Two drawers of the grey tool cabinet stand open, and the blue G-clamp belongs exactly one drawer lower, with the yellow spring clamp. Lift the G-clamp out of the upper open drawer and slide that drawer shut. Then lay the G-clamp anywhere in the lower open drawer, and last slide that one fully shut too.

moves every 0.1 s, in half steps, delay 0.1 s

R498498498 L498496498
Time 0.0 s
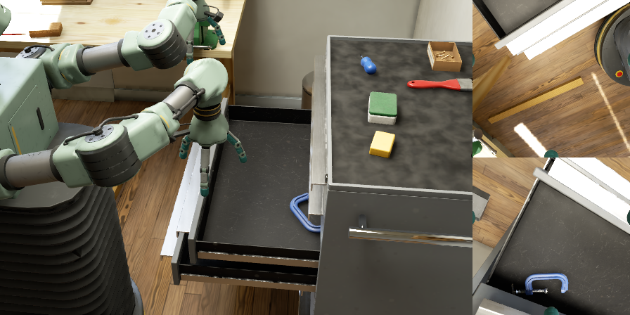C539 R480713503500600500512500599142t500418647i571541647m429541647e438657446 L466695616500600500487500401142t500582647i571459647m429459647e452659552

R498492498 L498492498
R498478498e502484504 L498478498e502486500
R496460500e502466504 L498460500e502468500
R496444500e502450504 L496444500e502452502
R496444498e502450504 L496444500e502452502
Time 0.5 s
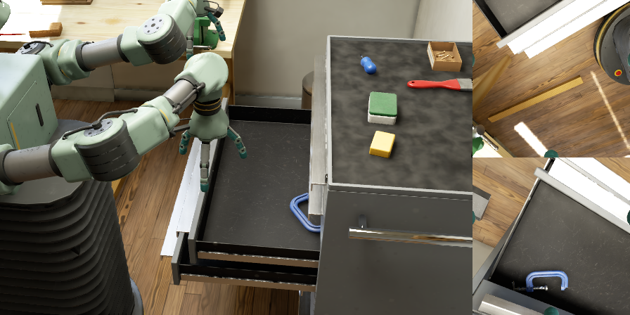C539 R480708503500600500512500599142t500418647i571541647m429541647e438654447 L467691616500600500487500401142t500582647i571459647m429459647e451656552

R498452498e502456502 L496450498e502458500
R498468498e504470502 L498466498e504472500
hold
hold
hold
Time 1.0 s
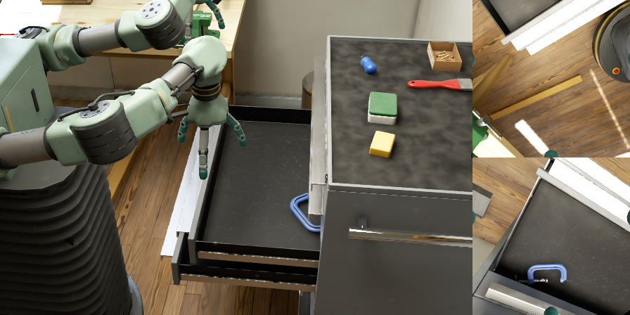C539 R480701503500600500512500599142t500418647i571541647m429541647e438645446 L466683616500600500487500401142t500582647i571459647m429459647e452646552

hold
hold
hold
R498496498
hold
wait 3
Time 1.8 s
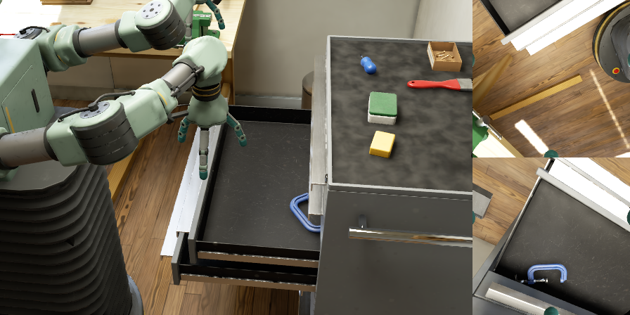C539 R480701503500600500512500599142t500418647i571541647m429541647e438645446 L466683616500600500487500401142t500582647i571459647m429459647e452646552

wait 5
Le506518506
Le508524506
R494506496502498500500 L500500496500502500500t500493500i494503500m506503500e510530506
R488528492504492502500 L508504490500506498500t500488500i489506500m511506500
R480558483506484504500 L519516477500512498500t500489500i490506500m510506500
R471588475508476506500 L535530461502520498500t500491500i491506500m509506500
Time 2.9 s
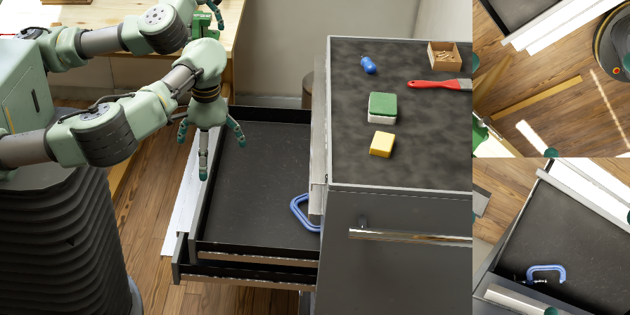C539 R479702503500600501511499599142t500418647i571541647m429541647e438646445 L467684616500600500486500401135t500576647i565462647m435462647e453650552

R465604469508472508500 L550544445502528498500t500494500i491506500m509506500
R461612469510470510500 L562556432502536496500t500495500i490506500m510506500
R461614469510470510500 L570564426502542494500t500495500i490505500m510505500
R461614469510468510500 L574568424502544494500t500493500i496502500m504502500
R463612471510470510500 L574568422500544494500t500492500i496502500m504502500
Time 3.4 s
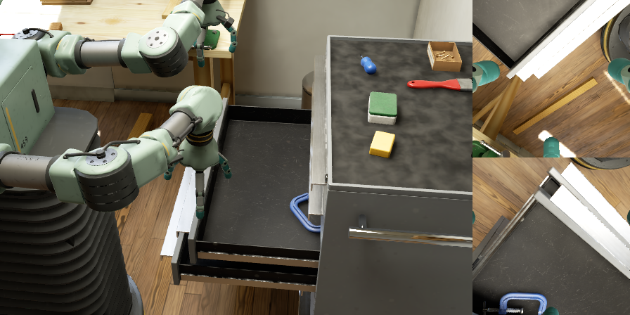C539 R473723498493600506492493599142t500418647i571541647m429541647e439663433 L477693605502600501467501406108t500565647i552470647m448470647e453662543

R465610473510472508500 L574566422500544494500t500492500
R471606477508476508500 L574566424500544494500t500498500i492505499m508505499
R480598485 L574568424502542494500t500502500i499501500m501501500e494570486
R486582494502494502500 L574568424502542494500t500500499i499501500m501501500
R484564500 L572566426502544492500t500497499i502498500m498498500
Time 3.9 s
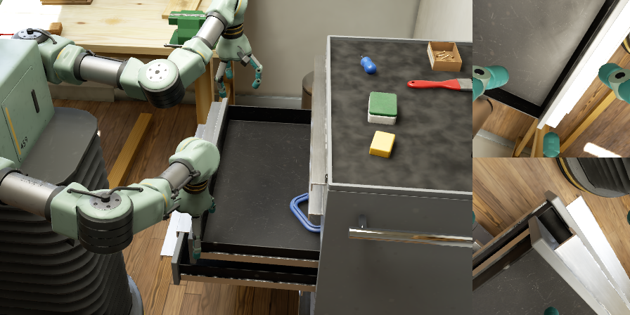C539 R465751491484598511470484594142t500418647i571541647m429541647e436680427 L497711586506600500434504425090t500557647i544475646m456475646e451678536

R476542503 L564562430502544492500t500496500
R464520505 L552554437502544492500i501499500m499499500
R456504505 L538544443502542492500
R452498507 L525534451504544490500
R450498507 L513526458506544490500
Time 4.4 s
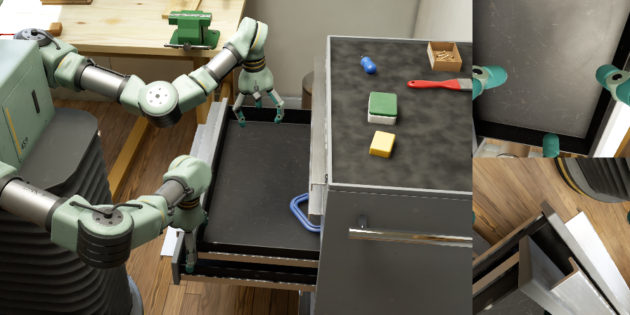C539 R459761492484598511470484594142t500418647i571541647m428540646e435687425 L512725570511599499413509452091t500554647i546473647m454473647e449691535

R446498508m506501502 L505522460506544490500
R446496508m508501503 L503520462506542490500e486536490
R454496507m509501503 L503520464506542492500e486544500
R468490507t500507500i494497500m508502503 L503522464508544492500e488554510
R484472504t500512500i490494500m506502502 L503522464506544492500e488556516
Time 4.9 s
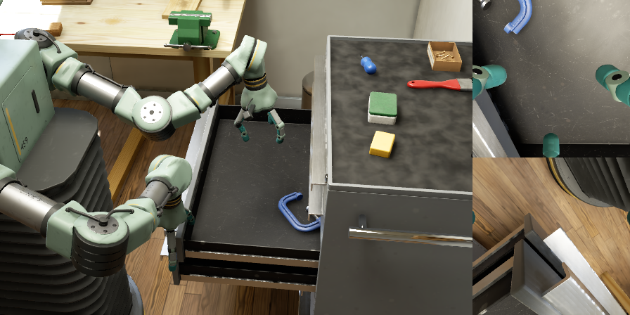C539 R449761493485598512471484594142t500418647i571541647m423539645e433688422 L514731560517598499403517485091t500554647i546473647m454473647e445699531

R494450502500496500500t500511500i490494500m504502501 L503522464506544492500e489556520
R498430500502496496500t500509499i491495499 L503522464506544492500e489548518
R484432498504494492500t500506500i491495500 L503522464506544492500e489546520
R456454495506494486500t500505500i490495500 L503522462506544490500e489548524
R426484494508492484500t500504500i490494500 L501520464506544490500e491544526
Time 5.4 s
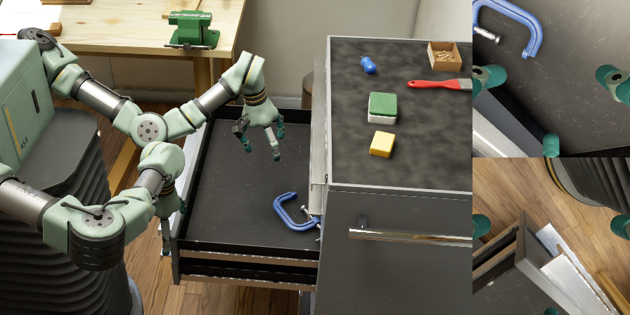C539 R447751493486598512468484594127t500433647i557533647m429541647e433682420 L516737551523597498405523521091t500554647i546473647m454473647e442710534

R410504493508492484500t500504500i490494500 L501520464506544492500e493540528
R408510493508492484500t500505500i490494500 L503520464506542492500e493536530
R420510494506494486500t500505500i490494500 L503522464506542492500e495534534
R440506496506496490500t500505500i490494500 L503522464506544492500e493526522
R468502499t500505500i490494500 L503522464506544492500e495520518
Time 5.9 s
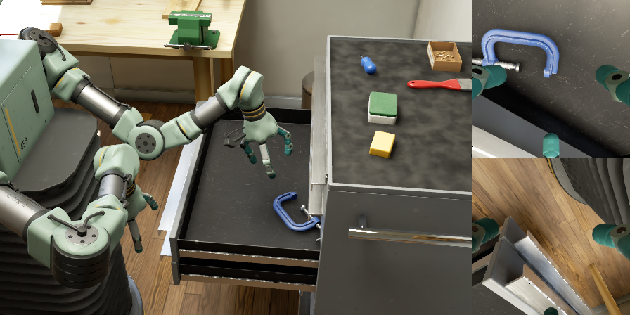C539 R429750491499598517461483591111t500440647i542524647m429541646e428684412 L517742542528596494419527553091t500554647i546473647m454473647e440720540

Rt500505500i490494500 L503522464504544492500e494518516
Rt500505500i489494500 L503520466504544492500e494514512
R498498502t500505500i489494500 L503522466506544492500e494512506
Rt500505500i489494500 L505522464506544490500e498510510
Rt500505500i489493500 L507524466506542490500e498508510
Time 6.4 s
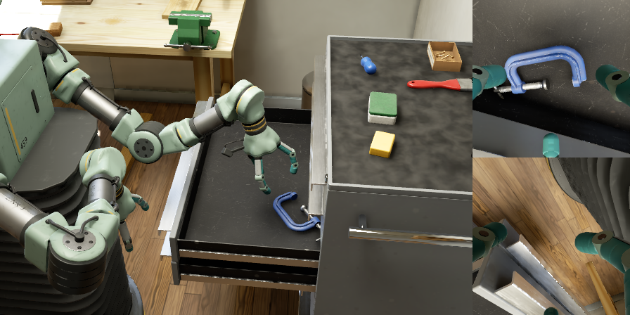C539 R425751491500598519460483590095t500448647i527516647m429541646e426685411 L519748533530595488445528578091t500554647i546473647m454473647e438724543

Rt500505500i490494500 L513530470506542492500e502500506
Rt500507500i495497499 L517536474506540492500
Rt500511500i496498499 L523540479504538492500
Rt500512500 L524538485504530494500
Rt500512500 L520528491502522496500
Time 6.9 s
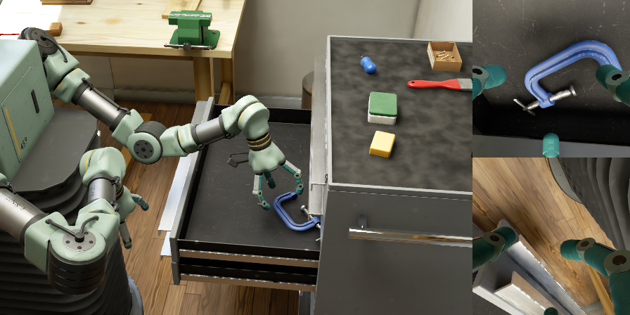C539 R425751491500598519460483590080t500457647i516509646m429541646e426685411 L523756526532593483475526593091t500554647i546473647m454473647e438725544

Rt500512500 L512516496502514496500
Rt500512500
Rt500512500
Rt500503499i498499499m504498501 L496498502
Rt500508496i488493494m518490504
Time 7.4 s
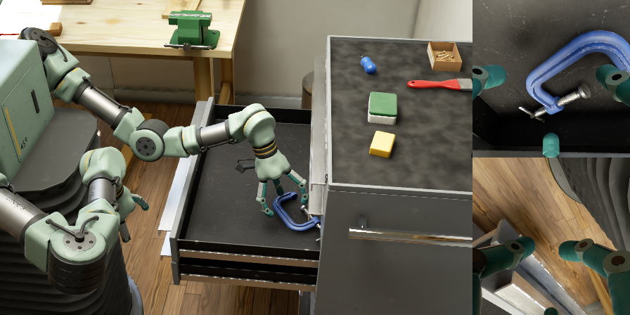C539 R425751491500598519460483590066t500476647i514508646m429541646e426685411 L526761525532593480486525596091t500554647i546473647m454473647e439723544

R498498502t500505500i500500501m505497500
Rt500503501m508496499
Rt500500502m504498497
Rt500501501m507496499 L496494504
R496496502m508495499
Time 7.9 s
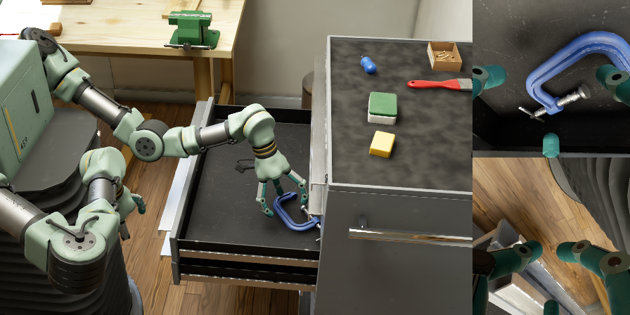C539 R425751491500598519460483590052t500482646i513508647m441534647e426685411 L526761525532593480486525596091t500554647i546473647m454473647e439724544

Rm510494500 L496494504
Rm510494500
R498498502i501500500m510494500
Rm510494500
Rm510494500
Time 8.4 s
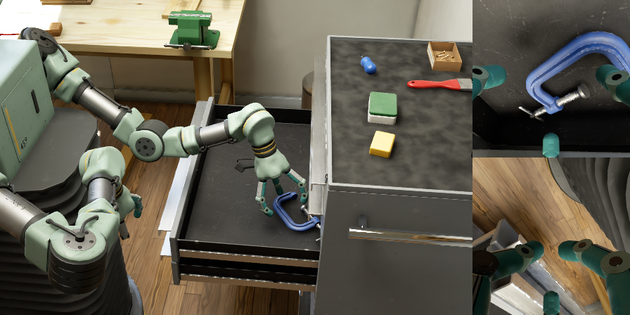C539 R425751491500598519460483590041t500483647i514508647m454526647e427685411 L525760525532593480486525596091t500554647i546473647m454473647e439724544

Rm510494500
Rm510494500
Rm510494500
Rm511494500
Rm511494500
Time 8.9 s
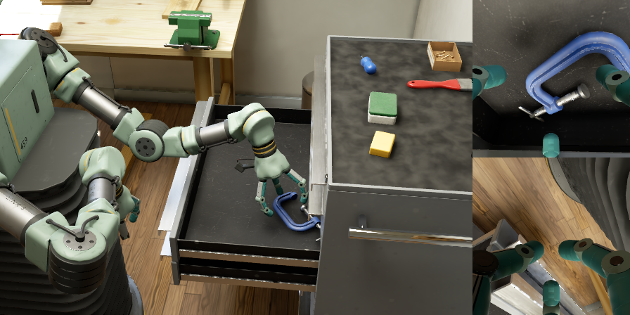C539 R425751491500598519460483590031t500483647i515508647m469518647e427685411 L526760525532593480486525596091t500554647i546473647m454473647e439724544

Rm511494500
Rm510494500 L500498500
Rt500509496i488493494m510494495 L508502494500500496500
Rt500500499i500500499m504497500 L516508488500498494500
Rt500498500i502501500 L522516483500498492500
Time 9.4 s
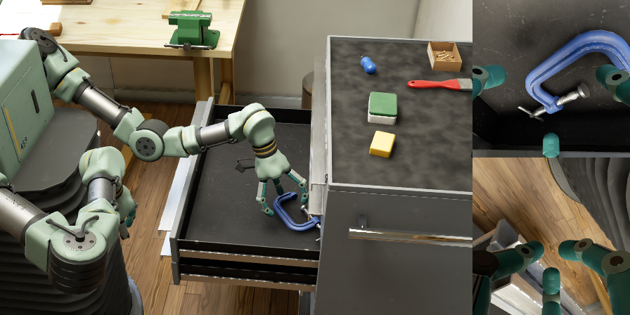C539 R425751491500598519460483590020t500483647i515508647m482510647e427685411 L526760525532593480486525596091t500554647i546473647m454473647e439723544

Rt500495502 L522522483500498492500
L516530488
Ri501501501 L506532496
L494526506500498498500
L484518514
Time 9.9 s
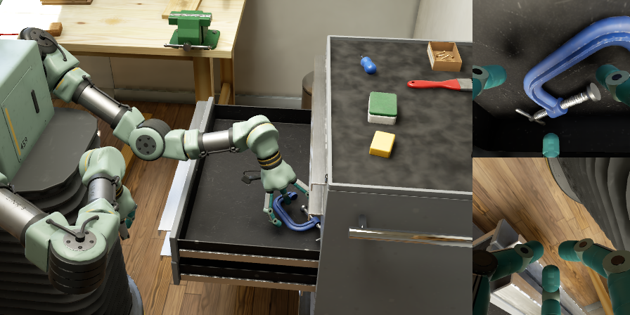C539 R425751491500598519460483590018t500483647i515508646m485508647e427685411 L531767521537591481486526596091t500554647i546473647m454473647e440721542

L477506523500496500500
L471500531500492500500
L465498537500488502500e478536513
L459500543502484504500
L457500549502480506500t500503500
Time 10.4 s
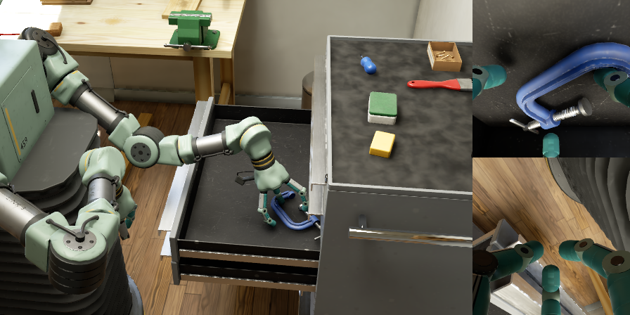C539 R425751491500598519460483590018t500483647i515508647m485508647e427685411 L527769525538591482483526595090t500552647i546473647m454473647e435728543

L457500551502480506500t500504500
L457500551500482504500
L459498547502484504500t500505500
L461498543
L465492535t500497500i496503500m504503500
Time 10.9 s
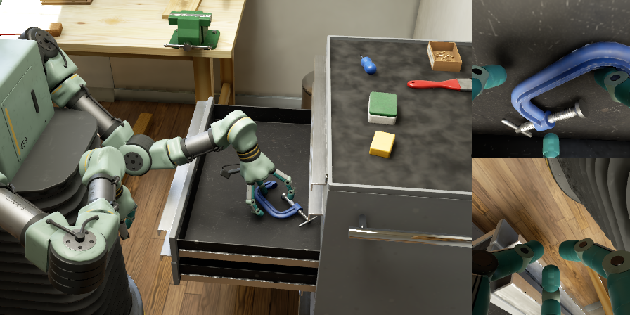C539 R425751491500598519460483590018t500483647i515508647m485508647e427685411 L517770537537592489468524592091t500552647i546473647m454473647e428737546

L475474525t500489498i490506497m510506497e497512522
L488454510i490506497m510506497
L498446502t500489494i490506493m511506493
L500450498500502502500t500489490i488507488m512507488
L498470500502508510500t500488488i489506489m510506489
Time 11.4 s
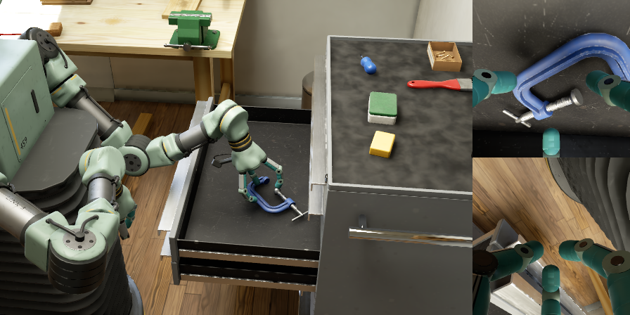C539 R425751491500598519460483590018t500483647i515508647m485508647e427685411 L512764542536593490466523591068t500542644i536479643m464479643e427739549

L496490504507514518500t500490494i497502499m503502499
L496504506511520526500t500492499i491505498m509505498
L494512506513524530500t500503502i499501499m501501499
L496514504513526532500t500504499m500500497
L496514504513526532500t500501497i502499498m498499498
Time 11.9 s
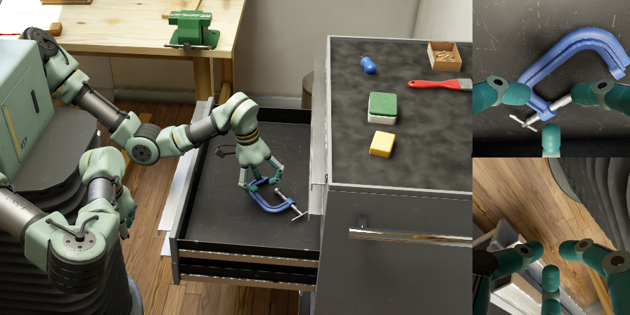C539 R425751491500598519460483590018t500483647i515508647m485508647e427685411 L512762542522597493474513596039t500528636i523487634m477487634e435733554

L498512502513524528500
L496508502511520524500
hold
L496498502502504506500
hold
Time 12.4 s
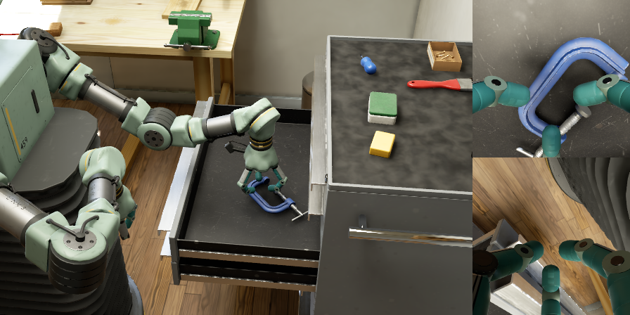C539 R425751491500598519460483590018t500483647i515508647m485508647e427685411 L511765543500600500489500599043t500530633i525486633m475486633e443722556

hold
hold
L498522496500508500500
L500546492500514500500
L500556490500514500500
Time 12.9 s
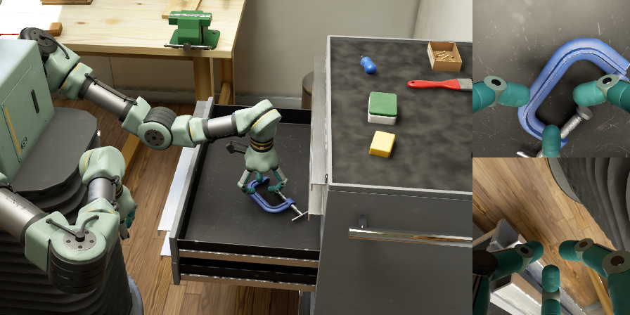C539 R425751491500598519460483590018t500483647i515508647m485508647e427685411 L511767542499600500492500600043t500530633i525486633m475486633e443722555

L498544496e498502494
L498530500
L496522502
hold
L496504500
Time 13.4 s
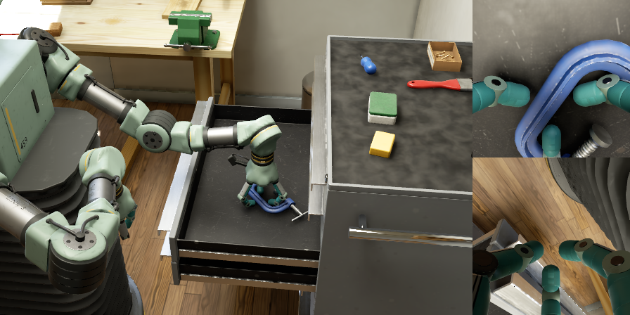C539 R425751491500598519460483590018t500483647i515508647m485508647e427685411 L511777541500600500496500600042t500530633i525486633m475486632e442723553

hold
Lm499499501
L496498502m498498501
hold
L496500502
L496502502m498497501
hold
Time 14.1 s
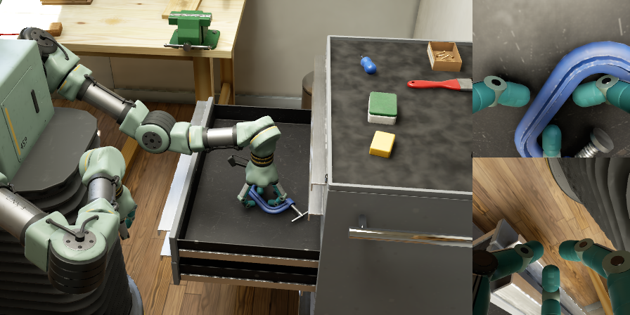C539 R425751491500598519460483590018t500483647i515508647m485508647e427685411 L511777541500600500496500600042t500529633i525486633m475486632e442723553

hold
Lt500495500i496502500m503500501
Lm504501500
Lt500495500i496502500m504502500
Lt500497500i496502500m504503500
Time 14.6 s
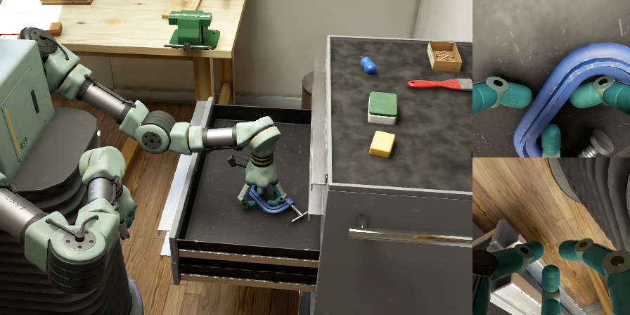C539 R425751491500598519460483590018t500483647i515508647m485508647e427685411 L511778541500600500496500600036t500525633i523487632m477487633e442724553

Lt500497500i496502500m504502500
Li496502500m504502500
Lt500497500i501500500m504502500
Lt500496500m505502500
Lm505502500
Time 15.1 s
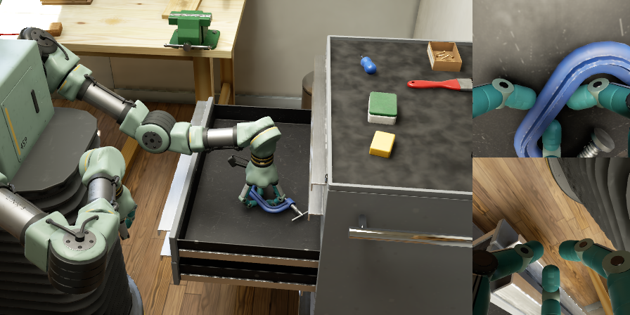C539 R425751491500598519460483590018t500483647i515508647m485508647e427685411 L511778541500600500496500600029t500522633i520488633m481490633e442723553

Lt500496500m505502500
Lt500496500m505502500
Lt500496500m505502500
Lt500496499m505503499
Lt500496499m506503499
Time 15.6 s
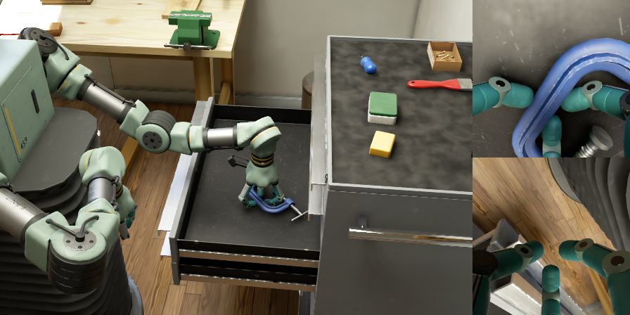C539 R425751491500598519460483590018t500483647i515508647m485508647e427685411 L512777541500600500496500600024t500517633i523487633m486492633e442723553

Lt500495499
Lm506502499
Lt500496499
Lt500495499i499500499m506502499
Lm506502499
Lt500495499
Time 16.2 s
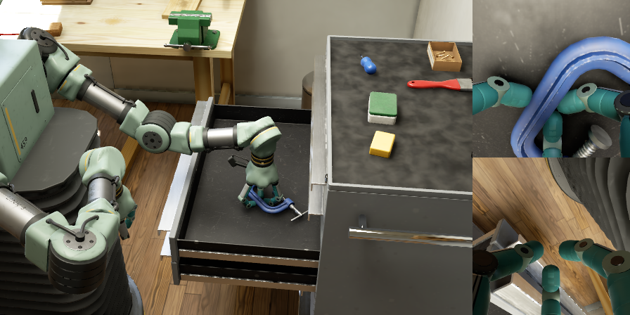C539 R425751491500598519460483590018t500483647i515508647m485508647e427685411 L512777541500600500496500600018t500513633i524487633m490495633e442723553

Lt500495499i499501499m506502499
Lt500500499m502500499
Lt500494495i489507494m510504492
Lt500488490i480512487m517508484
Lt500484487i475514482m522511478
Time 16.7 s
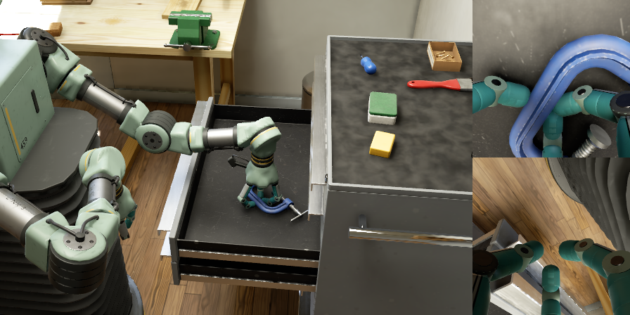C539 R425751491500598519460483590018t500483647i515508647m485508647e427685411 L511778541499600500496500600014t500509632i524486632m493498632e442723553

Li476513484
hold
hold
Li478514485
hold
hold
L498492502
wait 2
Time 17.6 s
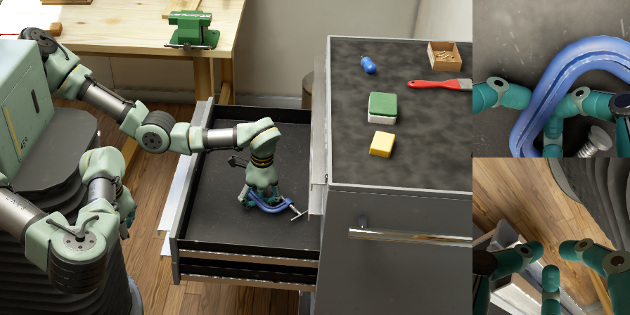C539 R425751491500598519460483590018t500483647i515508647m485508647e427685411 L511778541500600500496500600011t500508631i523487631m494499631e442723553

hold
L496492500500488500500
L494490500500474500500
L494490500500462500500
L494492502500458500500
L496492502500456498500
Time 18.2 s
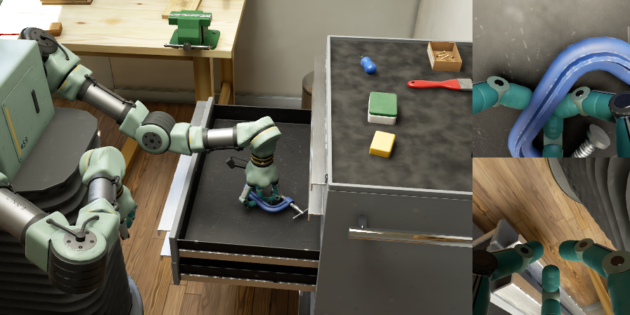C539 R425751491500598519460483590018t500483647i515508647m485508647e427685411 L511777541499600500483500599011t500508631i523487631m494499631e442723552

L496492502500456498500
L496492502500456500500
L496492502500456500500
L496492502500456500500
L496494500500456500500
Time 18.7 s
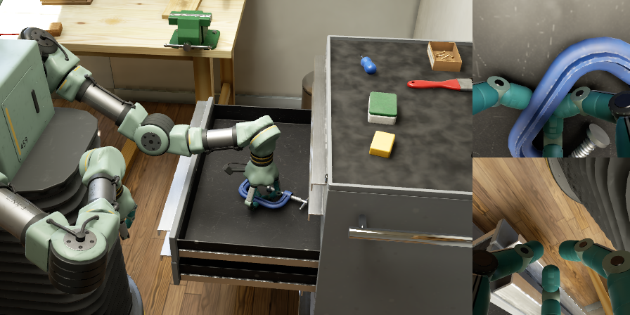C539 R425751491500598519460483590018t500483647i515508647m485508647e427685411 L511777541499600500451500587011t500508631i523487631m494499631e441723550

L496494502500456500500e504494500
L496492502500456500500
L496492504502456500500
L496492502500456500500
L496492500500456498500
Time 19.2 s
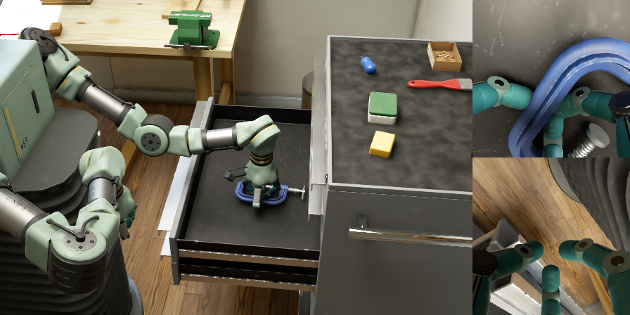C539 R425751491500598519460483590018t500483647i515508647m485508647e427685411 L511777541499600499424500564011t500508631i523487631m494499631e441723549

L496492500500456498500
L494492500502456500500
L496490502502456500500
L496490502500460500500
R498498504 L496492502498464498500
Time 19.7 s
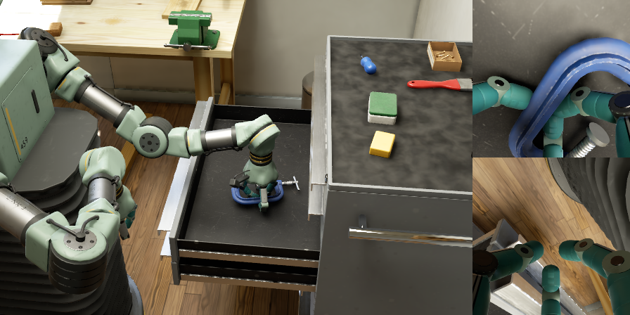C539 R425751491500598519460483590018t500483647i515508647m485508647e427685411 L511776541500600500406500534011t500508631i523487631m494499631e440723547

R499498518496498500500 L496486502488478496500
R497498536492498500500 L496480502476490493500e492518514
R498500564486496498500 L496474504466498489500
R500504582480496499500 L496474506464500489500
R510524574478496499500 L496476508464500489500
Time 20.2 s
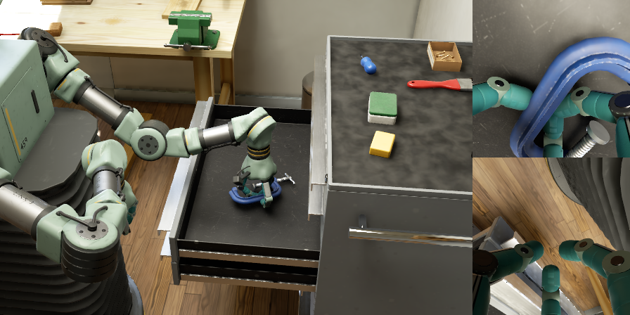C539 R425751497500599515459486590018t500483647i515508647m485508647e432685419 L511774541504599487402506518011t500508631i523487630m494499631e438726548

R519542549480496501500 L496474508464500489500
R523550521486498500500 L494474506464500489500
R520542505492498498500 L496468504466500489500
R510526500496498498500 L500458502478500493500
R502510500 L506442502490498496500e514488516
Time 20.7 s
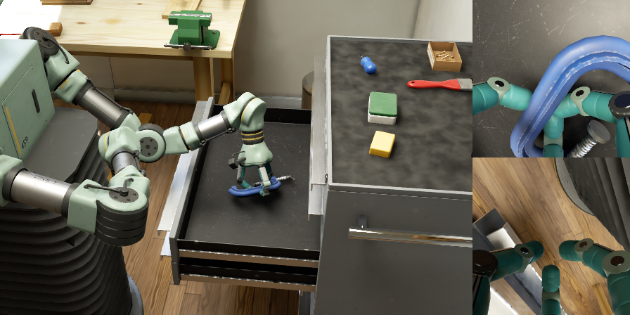C539 R429759507500600501456499590018t500483647i515508647m485508647e440687439 L511769542513590459403520514010t500508631i522487630m494499631e436731552

L514418498498488498500e522476507
L518402497502476500500e524468499
L522390495502466500500t500485488i479513487e526460491
L522388495502464500500
L520388495500464500500
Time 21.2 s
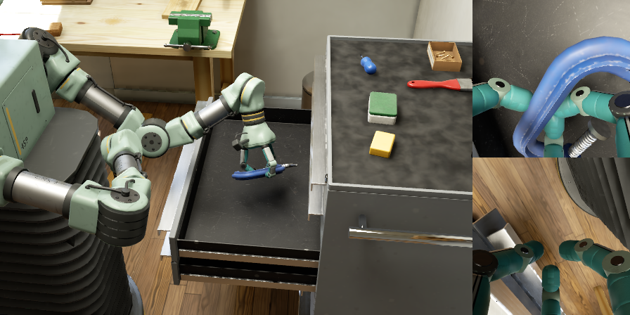C539 R430761507500600500455500590018t500483647i515508647m485508647e440688439 L514752541520588457402522500010t500508631i521487630m494499631e439727553

L518394495500466500500
L512426498500476500500
L504462500
hold
Li480513487
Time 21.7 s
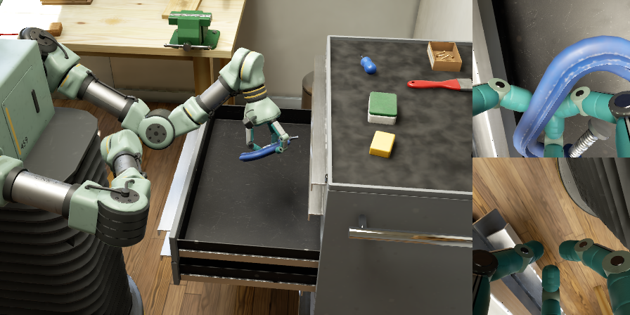C539 R430761507500600500455500590018t500483647i515508647m485508647e440688439 L519733541529588462405522479010t500508631i521487630m494499631e444719551

hold
hold
hold
R498496498 L494494500
L494496498
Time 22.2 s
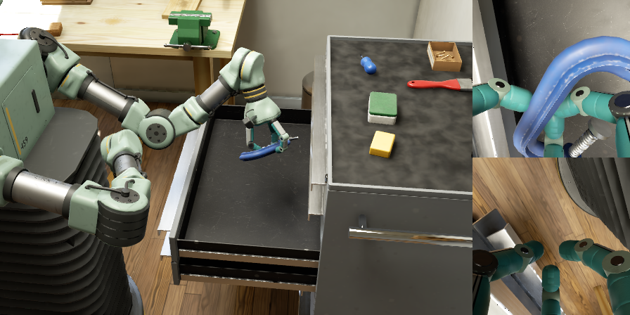C539 R430761507500600500456500590018t500483647i515508647m485508647e440688439 L519733541528588462405522479010t500508631i521487630m494499631e444719551

Lm522509479
hold
hold
R512498498
R528498495
